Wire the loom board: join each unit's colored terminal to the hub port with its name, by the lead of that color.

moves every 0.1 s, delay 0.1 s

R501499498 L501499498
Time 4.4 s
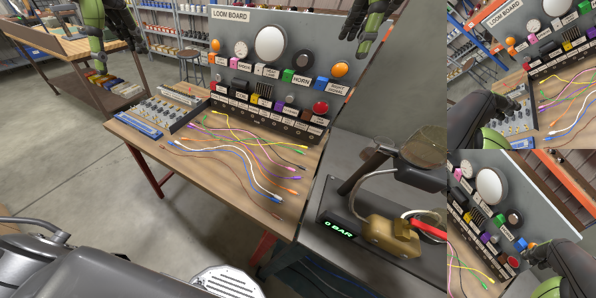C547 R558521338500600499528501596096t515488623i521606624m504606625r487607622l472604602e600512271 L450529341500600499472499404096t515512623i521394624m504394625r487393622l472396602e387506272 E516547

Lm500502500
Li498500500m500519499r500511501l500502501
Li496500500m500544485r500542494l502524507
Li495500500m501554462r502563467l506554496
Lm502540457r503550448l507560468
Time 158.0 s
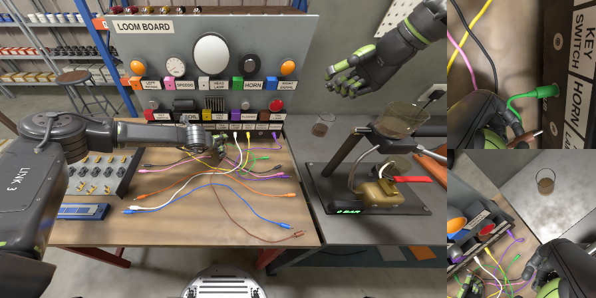C547 R557546345419558507555571544011t518528606i517565607m506544574r490540566l479539560e621541277 L502622376573527563535406500001t518465606i519444609m507454562r490457556l478458551e416556311 E500547

hold
hold
hold
hold
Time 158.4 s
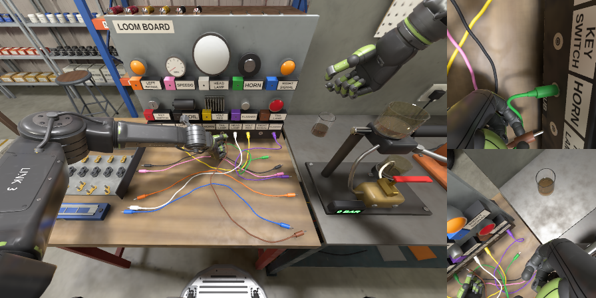C547 R557546345419558507555571544011t518528606i517565607m506544574r490540566l479539560e621541277 L502622376573527563535406500001t518465607i519444609m507454562r490457556l478458551e416556311 E500547

hold
L499499500
L499499502
L499499503
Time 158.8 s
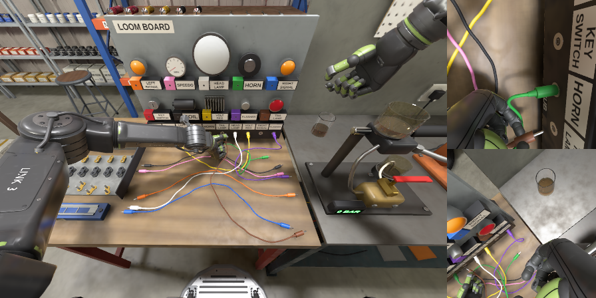C547 R557546345419558507555571544011t518528606i517565608m506544574r490540566l479539560e621541277 L502622376573527563535406500001t518465607i519444609m507454562r490457556l478458551e417556311 E500547

L499499502
L499499503
L500499503
L500499503
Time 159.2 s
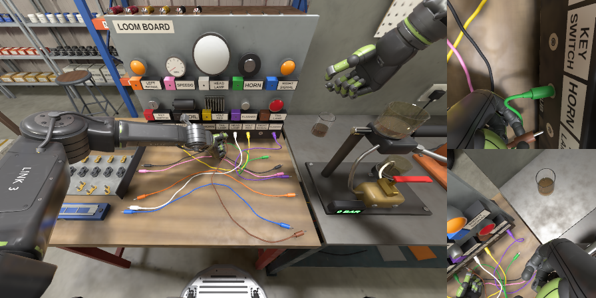C547 R557546345419558507555571544011t518528606i517565607m506544574r490540566l479539560e621541277 L502622378573527563535406500001t518465607i519444609m507454562r490457556l478458551e418556312 E500547

L499499503
L498499503
L498498503
L498498502
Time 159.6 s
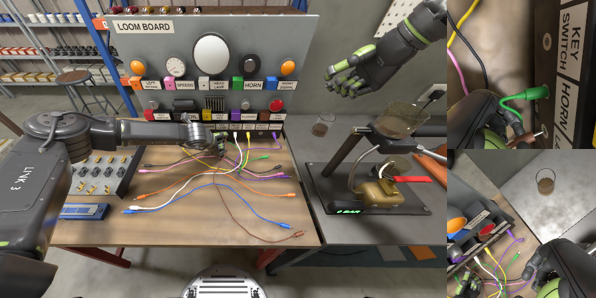C547 R557546345419558507555571544011t518528606i517565607m506544574r490540566l479539560e621541277 L502623379573527563535406500001t518465607i519444609m507454562r490457556l478458551e418556312 E500547

L496497500
L495497499e499496500
L494496499
L495496500t501491495i501510494
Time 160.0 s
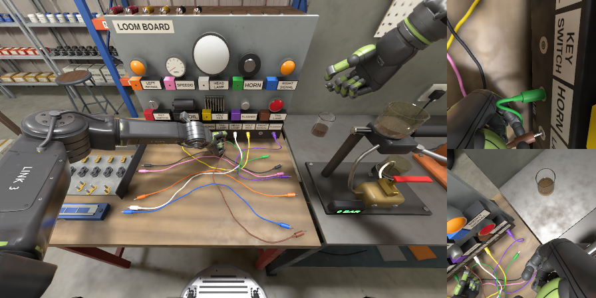C547 R557545345419558507555571544011t518528606i517565607m506544574r490540566l479539560e620541278 L501622380573527563535406500001t517465607i519444609m507454562r490457556l478458551e417555312 E500547

L494496501t501489494i501511493
L495497501t502487493i503513492
L496497501t502486492i503514491
L497498502t502484491i503516490
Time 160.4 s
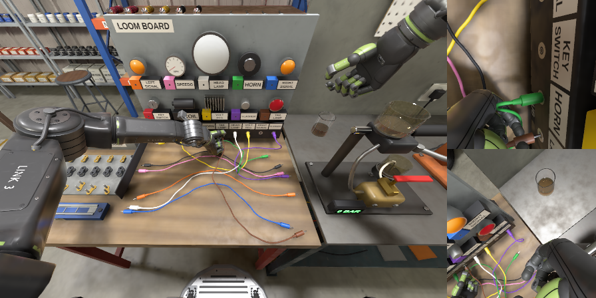C547 R557545345419558507555571544011t518528606i517565607m506544574r490540566l479539560e620541278 L499621380573527563534406500001t517465607i518444609m507454562r490457556l478458551e416554311 E500547

Li504516489
hold
Li503517489
hold
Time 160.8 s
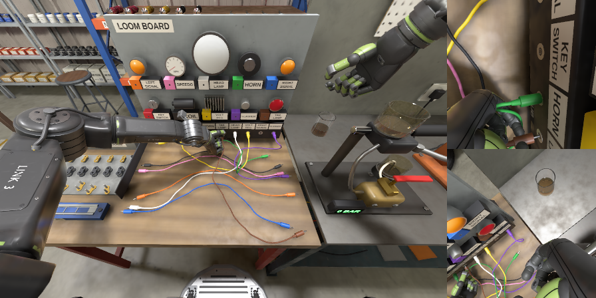C547 R557545345419558507555571544011t518528606i517565607m506544574r490540566l479539560e620541278 L499621380573527563534406500001t516465607i518443609m507454562r490457556l478458551e416554311 E500547

L498498502t503482489i504519487
L498497505t503481488i504519486
L497496508
L497497509
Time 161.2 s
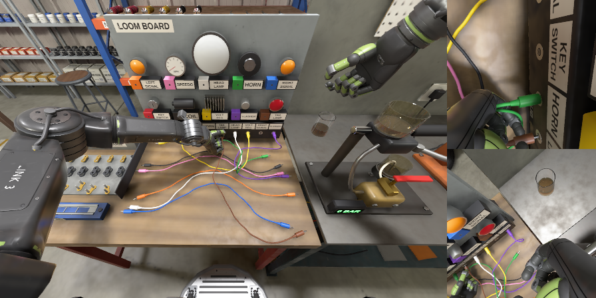C547 R557545345419558507555571544011t518528606i517565607m506544574r490540566l479539560e620541278 L499621381573527563534406500001t516464607i518443609m507454562r490457556l478458551e417554312 E500547

L497497510
L498497510
L498497510
L498497509
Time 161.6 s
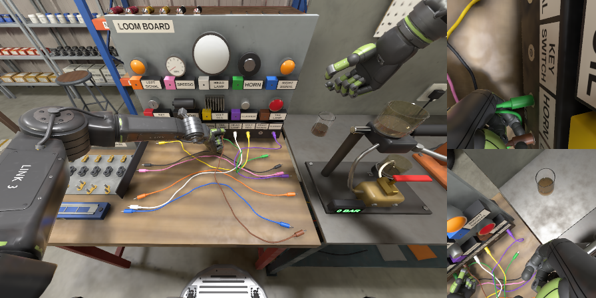C547 R557545345419558507555571544011t518528606i517565607m506544574r490540566l479539560e620541279 L499621384573527563535406500001t515464606i518443609m507454562r490457556l478458551e418554313 E500547

L497498510
L497498510
L498498510
L498498511
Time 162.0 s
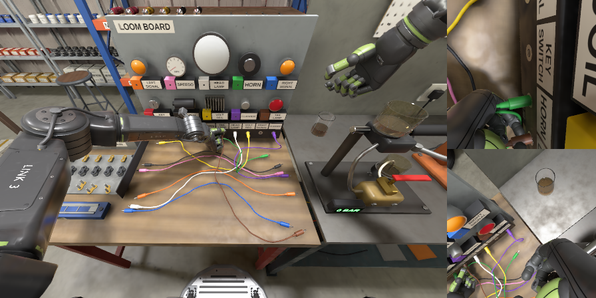C547 R557545345419558508555571544011t518528606i517565607m506544574r490540566l479539560e620541279 L499621385573527563535406500001t514464606i518443609m507454562r490457556l478458551e419555313 E500547

hold
hold
L497498505
L497498501t505486493i503515490m500501502r500501501l501501501
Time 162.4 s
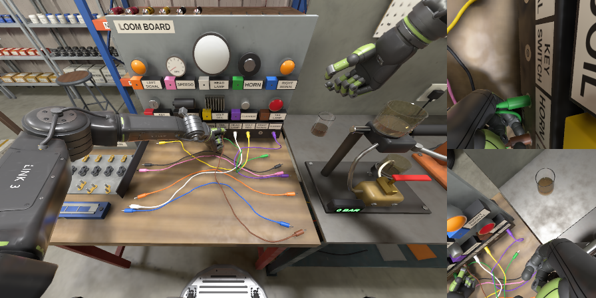C547 R557545345419558508555571544011t518528606i517565607m506544574r490540566l479539560e620541279 L499621385573527563535406500000t514464605i518443609m507454562r490457556l478458551e419555313 E500547

L498498501t504497499i501503495m500502507r500502504l501502505
Lt503505502i499494498m500500508r500502508l500501505
Lt504508503i499492499m500501509r500501505l500502507
Lt503508502i499492500m500500503
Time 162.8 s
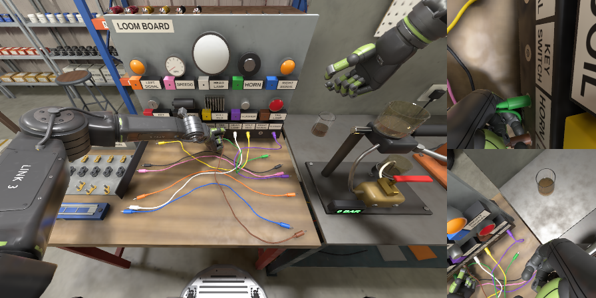C547 R557545345419558507555571544011t518528606i517565607m506544574r490540566l479539560e620541278 L499620384572527564535406500004t517467607i518440607m507456570r490459562l478460556e418554312 E500547

Lt500503499m499500503r500500503
Li500499500m499500503
Lm499500504r500500503
Lm500500503r500500503
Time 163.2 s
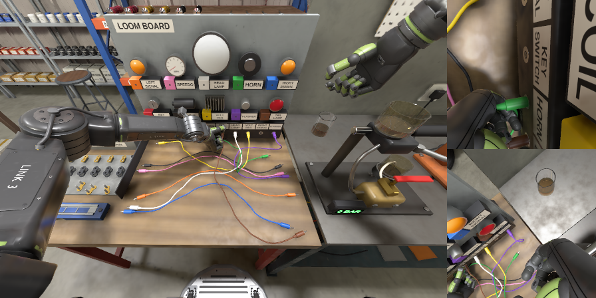C547 R557545345419558507555571544011t518528606i517565607m506544574r490540566l479539560e621541278 L499620384573527564535406500011t517471606i518434608m506456574r490460565l479461559e418554312 E500547

L498498495
L496497488
L494493480
L492487474m500500499r500500499
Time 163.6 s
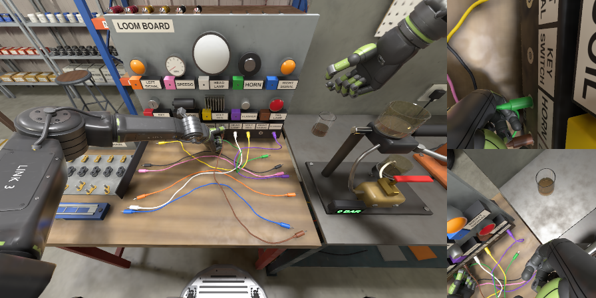C547 R557545345419558507555571544011t518528606i517565607m506544574r490540566l479539560e620541277 L498620381573527563535406500011t517471606i518434608m506456576r490460567l479461560e414554310 E500547

L490481471501502501500m500500498e482485492
L491477472502504503500
L494477477503507507500
L497482484505510510500
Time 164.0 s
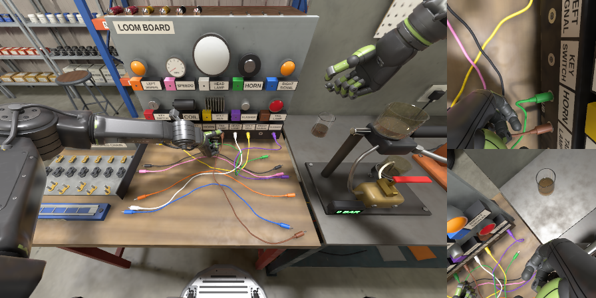C547 R557546345419558507555571544011t518528606i517565608m506544574r490540566l479539560e621541277 L494613369574528561538407497011t517471606i518434608m506456575r490460567l479461560e407547307 E500547

L499483488506512511500
L500484490505513512500
L501484490506513512500
L503485491506513512500
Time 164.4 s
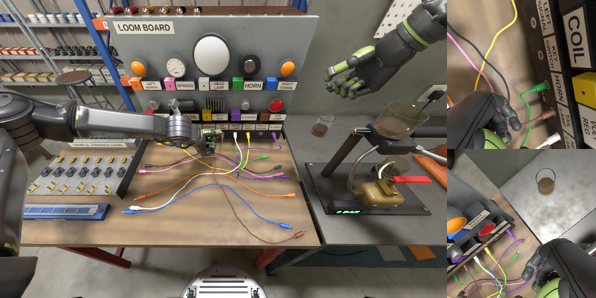C547 R557546345419558507555571544011t518528606i517565607m506544574r490540566l479539560e621541277 L494606364579537550551416481011t517471606i518434608m506456575r490460567l479461560e407539306 E500547

L505485492506513512500
L506486494506512512500e511479500
L507488495506512512500
L510489495506513512500
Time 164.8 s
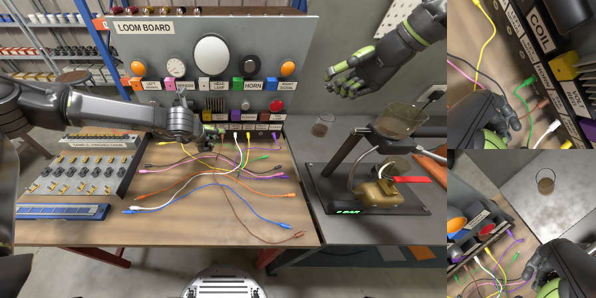C547 R557546345419558507555571544011t518528606i517565608m506544574r490540566l479539560e621541277 L497600361579547539560429464011t517471606i518434608m506456575r490460567l479461560e411531306 E500547

L511490496506513512500
L513491497506512512500
L514493498506512512500
L515495499506512512500
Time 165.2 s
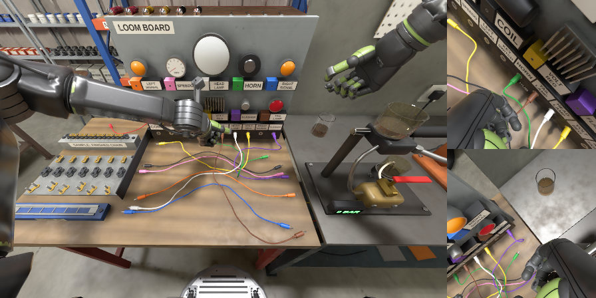C547 R557546345419558507555571544011t518528606i517565607m506544574r490540566l479539560e621541277 L502597360576559528563444446011t517471606i518434608m506456575r490460567l479461560e418525307 E500547

L517496500506512512500
L518498501506513512500
L518500502506513512500
L519502502506512512500
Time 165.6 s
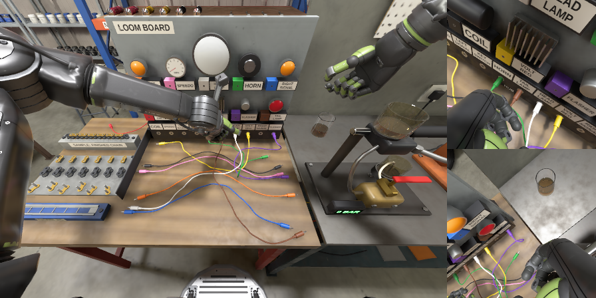C547 R557546345419558507555571544011t518528606i517565608m506544574r490540566l479539560e621541277 L509597360569570520560461430011t517471606i518434608m506456575r490460567l479461560e428522308 E500547

L520503502506512512500e524505506
L520505502506512512500e521512508
L520507503506512512500e519515508
L520508503506513511500e522514507
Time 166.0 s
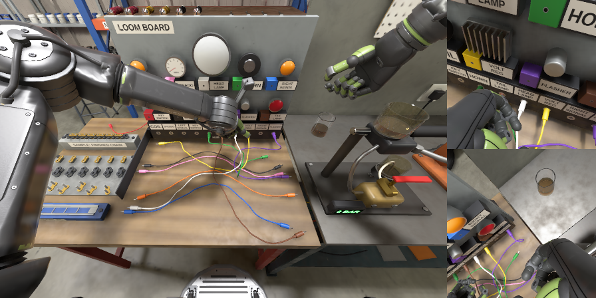C547 R557546345419558507555571544011t518528606i517565608m506544574r490540566l479539560e620541277 L518600361558580514551478417011t517471606i518434608m506456575r490460567l479461560e438526311 E500547

L519511503506513511500e522512505
L519511502506512512500e522515505
L518514502506512512500e522518505
L518516502506512511500e523518504
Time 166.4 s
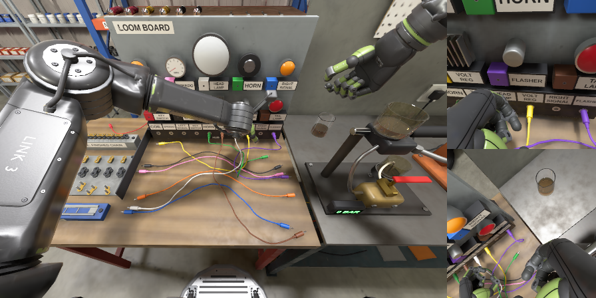C547 R557546345419558507555571544011t518528606i517565608m506544574r490540566l479539560e620541277 L526605363545588511537493407011t517471606i518434608m506456575r490460567l479461560e447532313 E500547

L518522502504508508500e520528505
L520531502502503503500e516545506
L517536501e512553505
Re500499500 L510533500e507549502
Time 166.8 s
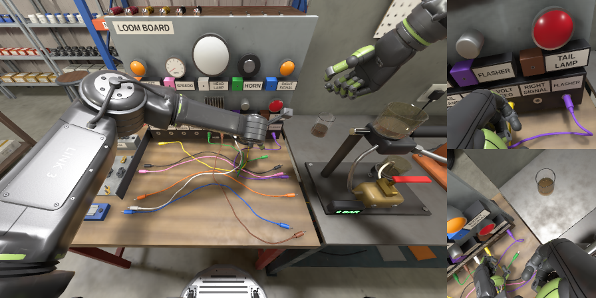C547 R557546345419558507555571544011t518528606i517565607m506544574r490540566l479539560e620541278 L535617364538592511527500404011t517471606i518434608m506456575r490460567l479461560e454548315 E500547

L504526499e504540500
L501520499e500532498
L499512499e499523498
L499504499e501509499
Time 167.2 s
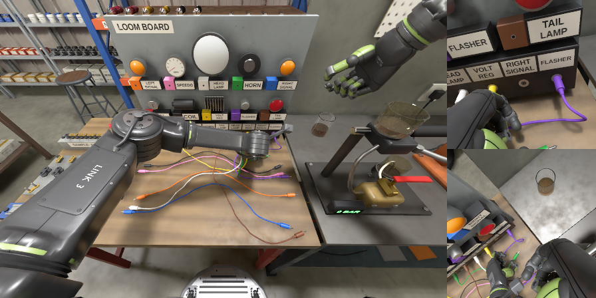C547 R557546345419558507555571544011t518528606i517565607m506544574r490540566l479539560e620541277 L537628364538592511528500404011t517471606i518434608m506456575r490460567l479461560e454562315 E500547

Le503503500
hold
Lr499500499
hold
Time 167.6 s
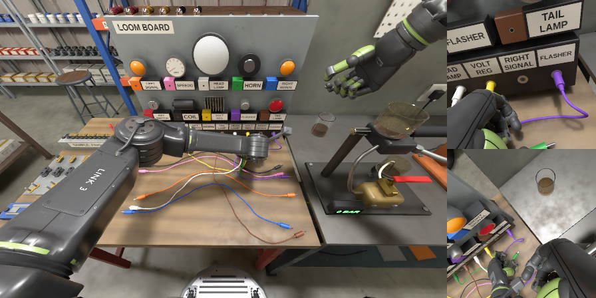C547 R557546345419558507555571544011t518528606i517565607m506544574r490540566l479539560e620541277 L537628364538592512528501404011t517471606i518434608m506456575r490460566l479461560e454562315 E500547

hold
L498498499
hold
hold
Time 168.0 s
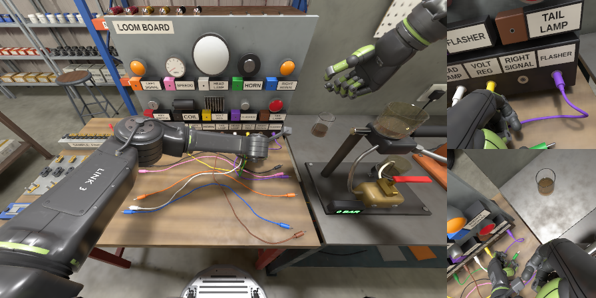C547 R557546345419558507555571544011t518528606i517565607m506544574r490540566l479539560e620541277 L537628364538592512528501404011t517471606i518434608m506456575r490460566l478461560e454562315 E500547

Lr501500500
hold
L499499499
L501500498500501500500
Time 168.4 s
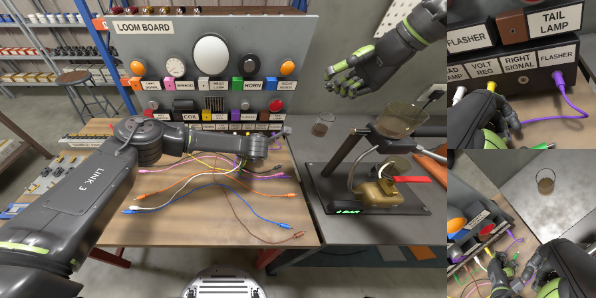C547 R557546345419558507555571544011t518528606i517565607m506544574r490540566l479539560e620541277 L537628364538592512528501404011t517471606i518434608m506456575r490460566l479461560e454562315 E500547

L502501498500502500500e502508499
L503502497500503501500e501511498
L503502497500503501500r499500500e502510498
L504502497499502500500e503509498
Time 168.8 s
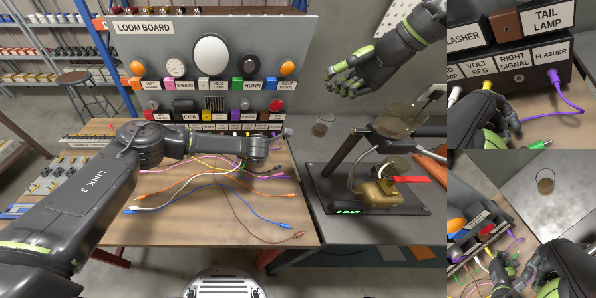C547 R557546345419558507555571544011t518528606i517565607m506544574r490540566l479539560e620541277 L538629363537592510524501403011t517471606i518434608m506456575r490460566l479461560e454566315 E500547

L504502497499502500500e503509498
L502503498500502500500e502510498
L500503499e501509498
L498504499e500511498
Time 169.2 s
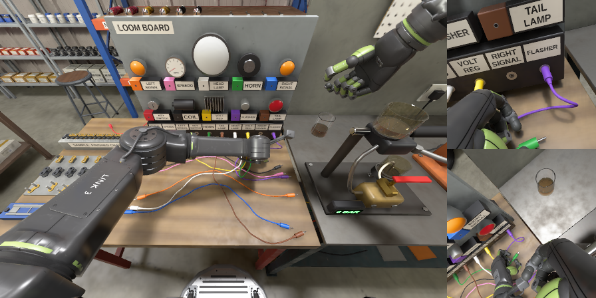C547 R557546345419558507555571544011t518528606i517565607m506544574r490540566l479539560e620541277 L540631362537592508522500402011t517471606i518434608m506456575r490460566l478461560e454569314 E500547

L498504499e499512497
L499505499e501511497
L499504499e501510497
L499505499e501510497
